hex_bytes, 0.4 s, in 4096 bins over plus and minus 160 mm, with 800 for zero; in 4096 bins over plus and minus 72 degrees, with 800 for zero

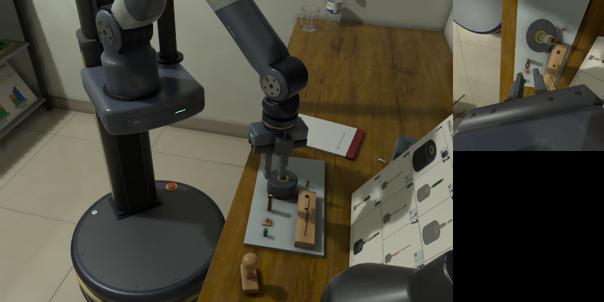R 108 590 690, 0 100 0, 97 0 24, 22. Base. Camera 716, 1 61 79, 100 -1 0

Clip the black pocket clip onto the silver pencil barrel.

7C67DA9E37FD80092CCD5800800800
